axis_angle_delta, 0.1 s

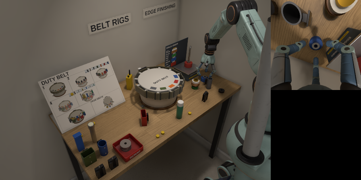R 487 -285 59, 1 0 -100, 100 4 1, 64, tips 0 -40 147, 35 20 147, -35 20 147. Camera -252 790 832, 67 -45 -59, -58 -81 -4

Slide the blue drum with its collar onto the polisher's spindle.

position: -0.1 0.0 -1.3; gripper: 6.4; thumb: 0.0 0.0 0.0; index: 0.0 0.0 0.0; middle: 0.1 0.0 0.0
